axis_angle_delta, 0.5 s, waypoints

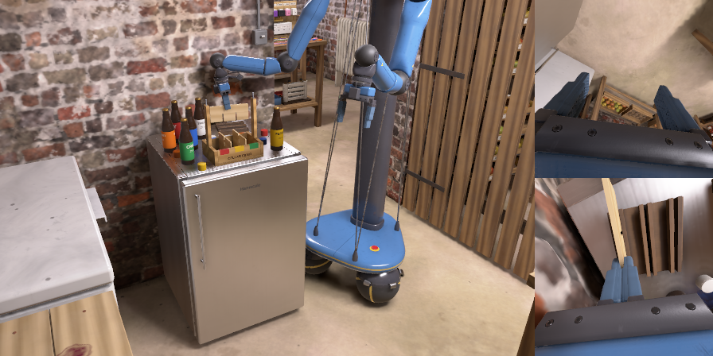R 355 -563 955, -12 9 -99, 60 80 0, 4. L 558 215 1094, 27 0 -96, 0 100 0, 94. Base. Camera 1939 913 1626, -71 -55 -44, -61 79 -1

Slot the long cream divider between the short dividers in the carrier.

right position: 6.6 7.1 3.7; rotation: -0.07 0.59 0.80 0.5; gripper: 0.0
left position: 0.0 0.0 0.0; rotation: -0.85 0.52 0.09 0.3
base: -0.1 0.0 0.0
